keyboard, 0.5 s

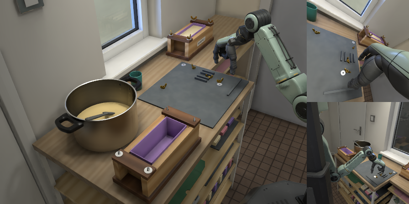R 279 608 1061, 1 100 0, -45 1 89, 61, tips 20 1 149, 20 109 150, 8 52 89, -14 49 80. Base. Camera 703, -3 60 80, 100 4 0

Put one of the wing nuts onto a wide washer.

> d1 f25 w7 e1 x23 thumb -1 15 1 index -1 -17 0
